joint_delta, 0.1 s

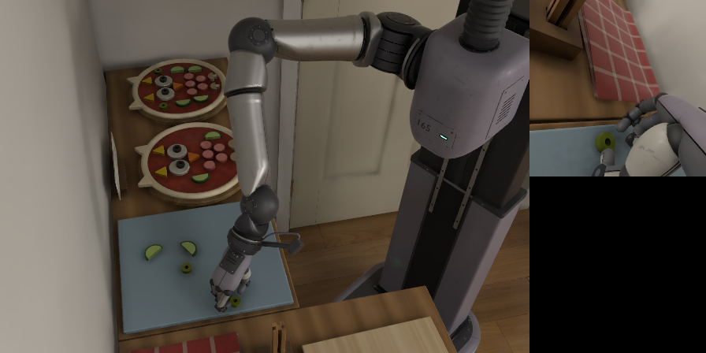R joints 104 33 43 99 47 35 -94, 553 -90 19, 0 0 -100, 98 17 0, 14, tips 14 21 90, 14 58 91, 6 36 62, -8 34 55. Torso joints 825. Base. Camera 929 390 987, -48 -50 -72, -73 68 1

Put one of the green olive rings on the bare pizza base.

R481497502491478498514501t500500500i500500500m500500500r500500500 B500500500
